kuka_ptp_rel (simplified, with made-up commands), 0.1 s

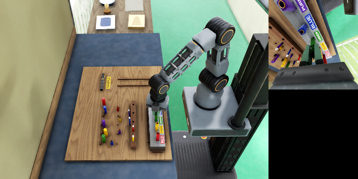R joints -31 4 121 0 55 139, 364 180 124, 0 0 -100, -95 32 0, 11. Torso joints 500. Base. Camera 466 934 1088, 0 -68 -73, -100 0 -1

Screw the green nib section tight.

GRIP(26.2)
